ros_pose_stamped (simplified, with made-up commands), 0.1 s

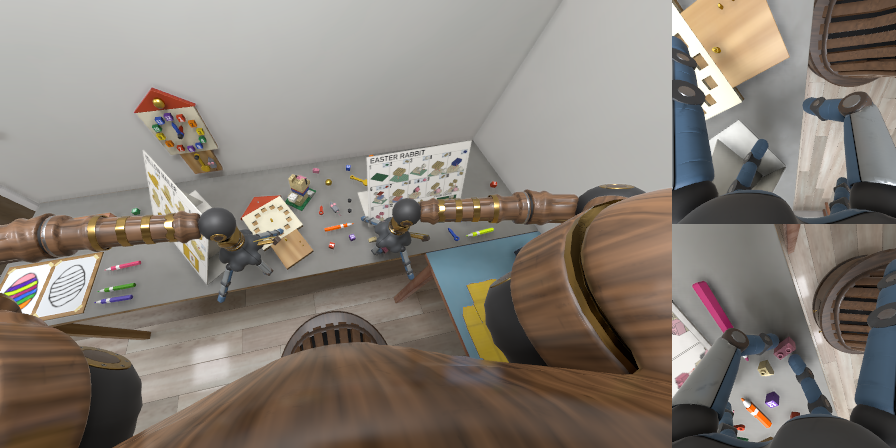R 422 -270 26, 5 2 -100, -41 91 0, 28, tips 0 -24 179, 146 0 157, 0 23 179, -146 0 158. L 413 220 103, 0 0 -100, -68 -73 0, 80, tips 0 49 179, 143 0 160, 0 -50 179, -146 0 158. Base. Camera 100 -12 858, 48 -9 -87, -18 -98 0
right_pose: {position: {x: 0.4224, y: -0.2698, z: 0.0259}, orientation: {x: -0.208, y: 0.978, z: 0.005, w: 0.026}}
right_gripper: {position: 0.0279}
right_thumb: {thumb_x: 0.0000, thumb_y: -0.0240, thumb_z: 0.1788}
right_index: {index_x: 0.1463, index_y: -0.0001, index_z: 0.1574}
right_middle: {middle_x: -0.0002, middle_y: 0.0235, middle_z: 0.1787}
right_ring: {ring_x: -0.1458, ring_y: -0.0001, ring_z: 0.1576}
left_pose: {position: {x: 0.4133, y: 0.2200, z: 0.1030}, orientation: {x: 0.930, y: -0.368, z: 0.002, w: 0.001}}
left_gripper: {position: 0.0796}
left_thumb: {thumb_x: 0.0000, thumb_y: 0.0495, thumb_z: 0.1789}
left_index: {index_x: 0.1434, index_y: 0.0001, index_z: 0.1599}
left_middle: {middle_x: 0.0003, middle_y: -0.0497, middle_z: 0.1792}
left_ring: {ring_x: -0.1460, ring_y: 0.0001, ring_z: 0.1576}
base: {forward: 0.0000, left: 0.0000, turn_left: 0.000}

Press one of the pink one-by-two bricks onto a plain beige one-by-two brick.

right_pose: {position: {x: 0.4226, y: -0.2688, z: 0.0212}, orientation: {x: -0.207, y: 0.978, z: 0.005, w: 0.027}}
right_gripper: {position: 0.0282}
right_index: {index_x: 0.1455, index_y: -0.0001, index_z: 0.1575}
right_middle: {middle_x: -0.0002, middle_y: 0.0238, middle_z: 0.1789}
right_ring: {ring_x: -0.1460, ring_y: -0.0001, ring_z: 0.1573}
left_pose: {position: {x: 0.4132, y: 0.2200, z: 0.1030}, orientation: {x: 0.930, y: -0.368, z: 0.002, w: 0.001}}
left_gripper: {position: 0.0790}
left_index: {index_x: 0.1471, index_y: 0.0001, index_z: 0.1563}
left_middle: {middle_x: 0.0003, middle_y: -0.0496, middle_z: 0.1793}
base: {forward: 0.0000, left: 0.0001, turn_left: 0.000}
